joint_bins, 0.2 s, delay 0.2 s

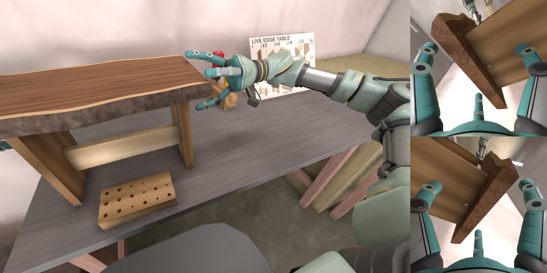R joints 102 64 -96 97 -15 66 77, 484 -171 1128, 2 100 0, 0 0 100, 142, tips 0 -75 147, 70 41 147, -72 40 146. L joints 81 64 -67 81 -36 91 76, 493 252 1125, -3 -100 3, 3 -3 -100, 142, tips 0 76 146, 71 -42 147, -71 -41 147. Torso joints 247. Base. Head -22 41. Camera 104 -32 1292, 70 -29 -65, -38 -93 0

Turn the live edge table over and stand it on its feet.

133 142 130 139 125 130 135 255 128 128 128 128 128 128 131 127 128 127 141 131 138 131 131 130 253 128 128 128 125 129 128 128 128 128 128 128 128 128 128 128
